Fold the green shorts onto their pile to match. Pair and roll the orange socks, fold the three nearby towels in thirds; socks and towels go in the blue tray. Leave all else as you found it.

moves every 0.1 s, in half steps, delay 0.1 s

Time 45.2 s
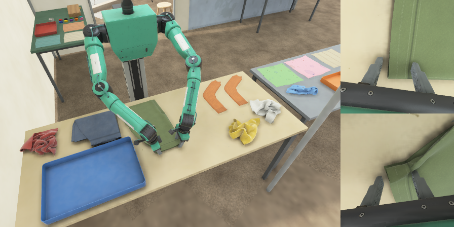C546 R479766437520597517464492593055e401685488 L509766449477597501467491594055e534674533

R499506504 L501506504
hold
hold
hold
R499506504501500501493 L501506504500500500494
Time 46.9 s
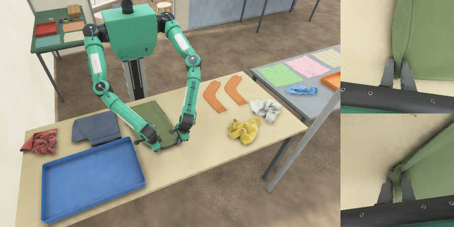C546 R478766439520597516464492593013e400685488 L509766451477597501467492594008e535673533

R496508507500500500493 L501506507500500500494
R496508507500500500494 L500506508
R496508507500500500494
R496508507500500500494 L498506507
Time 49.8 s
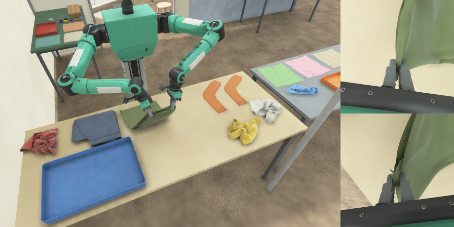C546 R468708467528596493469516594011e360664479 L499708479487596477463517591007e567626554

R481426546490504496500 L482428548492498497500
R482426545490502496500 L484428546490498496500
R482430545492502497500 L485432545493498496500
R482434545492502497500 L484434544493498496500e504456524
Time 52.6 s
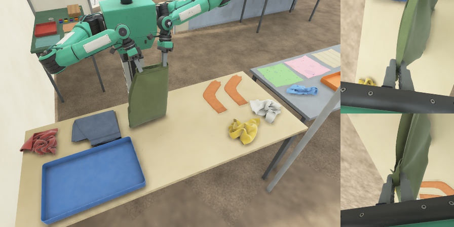C546 R459653490533591476475533591011e355628477 L490653502493592462461533586006e571586572

R497458503e500462500 L499458504e501462499
R499458501e500460500 L500458503e500462497
R499458501e500460500 L500460503e500462497
R497464503e500464500 L500466503e500464497
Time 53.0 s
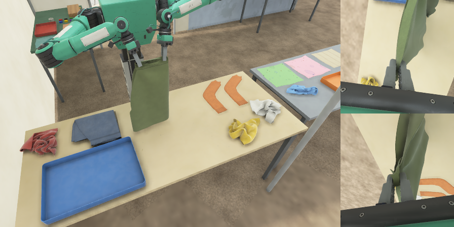C546 R459645490533591476475533591011e355619477 L490645502493592462461533586006e571577572

R497474503e499472501 L500474503e500472494
Le501488496
hold
hold
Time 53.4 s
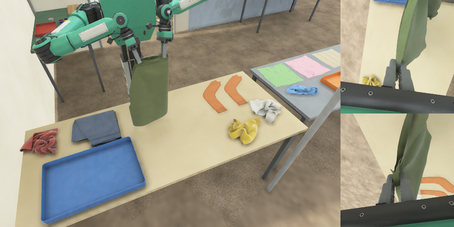C546 R459643490533591476475533591011e355616478 L490643502493592462461533586006e571574571

hold
hold
hold
hold
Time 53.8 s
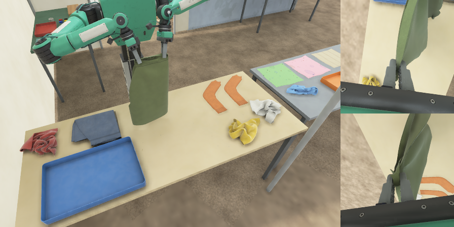C546 R459643490533591476475533591011e355616478 L490643502493592461461533586006e571574571

hold
hold
hold
hold
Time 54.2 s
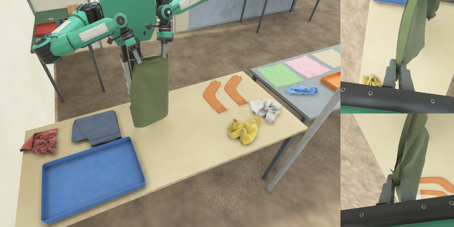C546 R459643490533591476475533591011e355616478 L490643502493592461461533586006e571574571

hold
hold
hold
hold
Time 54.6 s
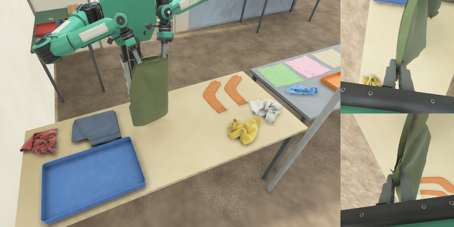C546 R459643490533591476475533591011e355616478 L490643502493592461461533586006e571574571

hold
hold
hold
hold
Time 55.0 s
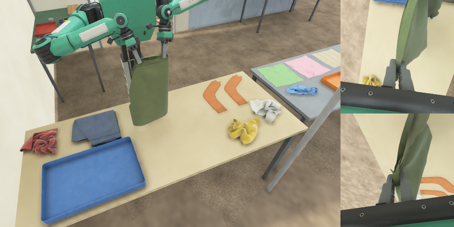C546 R459643490533591476475533591011e355616478 L490643502493592461461533586006e571574571

hold
hold
hold
hold
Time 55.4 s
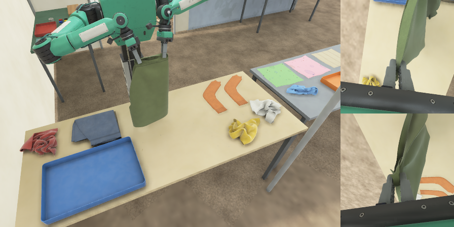C546 R459643490533591476475533591011e355616478 L490643502493592461461533586006e571574571

hold
hold
hold
hold
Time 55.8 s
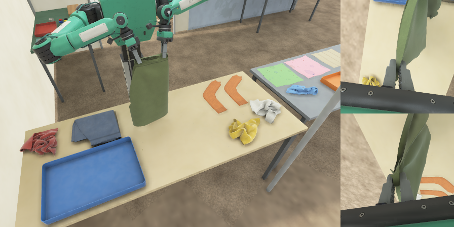C546 R459643490533591476475533591011e355616478 L490643502493592461461533586006e571574571

hold
hold
B500497500
B500487500
B500473500
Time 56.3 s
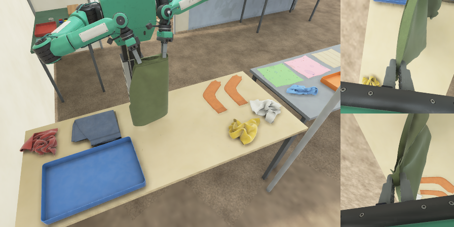C546 R458643490533591476475533591011e352616477 L490643501493592461461533586006e569574570

B500460500
B500450499
B499442499
L496498501 B499438499
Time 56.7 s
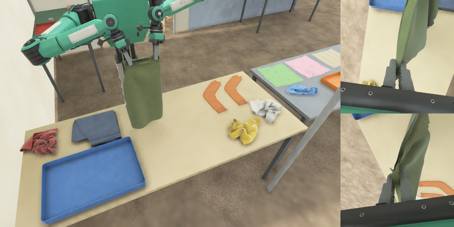C546 R441643483533591476475533591011e332616470 L472643495493592462461533586006e549573563

B500438499
B500442499
B500451500
B500459500
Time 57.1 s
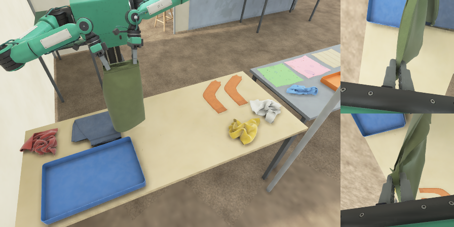C546 R415643474533591476475533591011e309616462 L447643486494592462461533586006e526573554

B500472500
B500485499
hold
hold
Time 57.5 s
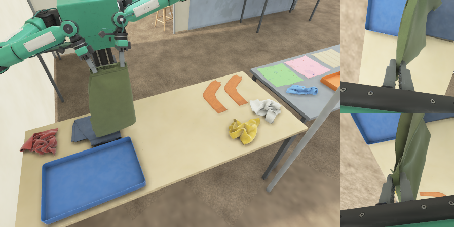C546 R405643471533591476475533591011e302616459 L437643482494592462462533586006e519574552

hold
R496498501
hold
hold
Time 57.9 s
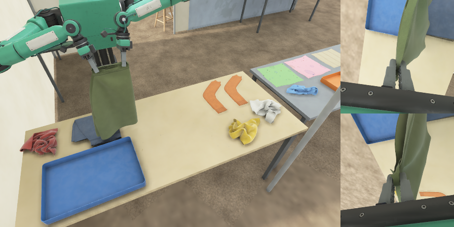C546 R407643471533591476475533591011e302616459 L438643482493592462461533586006e519573551

hold
hold
hold
R489498500500500500500 L489500500
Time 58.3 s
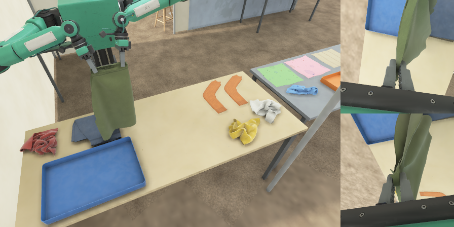C546 R407643471533591476475533591011e302616459 L438643482493592462461533586006e519573551

R473500495 L472500497
R458500491501500501500 L459500492503500500500
R451500489 L451500489
R448500489503500500500 L446500488
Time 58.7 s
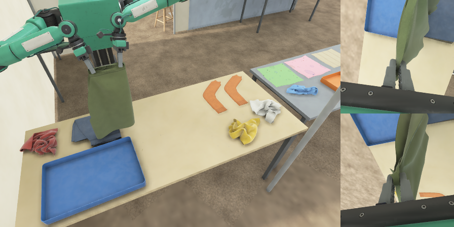C546 R399643469533592477475532591011e294617461 L430643481493593463461532587006e514572545

R444500488503500500500 L444500488501500501500e458490454
R439498486501498501500 L441500488503502503500e456492454
R438498488501498501500 L438500488e451494452
R435500487504500501500 L438502488503500500500
